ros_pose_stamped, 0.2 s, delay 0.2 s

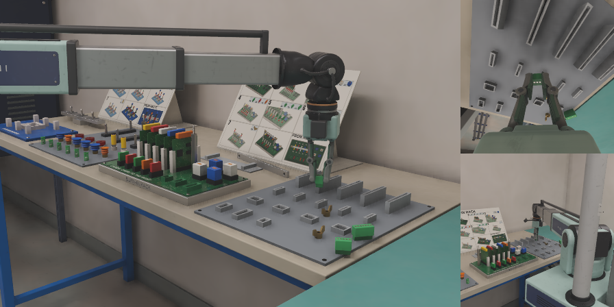R 745 -422 64, 1 -1 -100, 47 -88 1, 16. Base. Camera -149 -1077 390, 67 70 -25, 73 -69 0
pose: {position: {x: 0.7450, y: -0.4216, z: 0.0642}, orientation: {x: 0.970, y: 0.243, z: 0.006, w: 0.005}}
gripper: {position: 0.0161}
base: {forward: 0.0000, left: 0.0000, turn_left: 0.000}

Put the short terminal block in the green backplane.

pose: {position: {x: 0.6897, y: -0.3252, z: 0.0816}, orientation: {x: 0.998, y: -0.067, z: 0.008, w: 0.001}}
gripper: {position: 0.0000}
base: {forward: -0.0002, left: 0.0000, turn_left: 0.000}
